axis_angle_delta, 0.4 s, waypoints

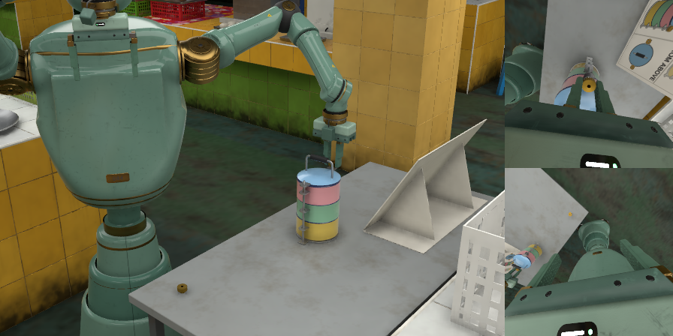R 347 9 1328, 0 0 -100, 0 -100 0, 110. L 129 598 978, -1 0 -100, 73 69 -1, 23. Base. Camera 1684 70 1661, -90 17 -40, 19 98 -1

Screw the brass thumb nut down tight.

right position: 0.1 0.0 0.0
left position: 0.2 -0.1 -0.1; rotation: -0.01 -0.01 -1.00 53.6; gripper: 0.0
base: 0.0 0.0 0.0
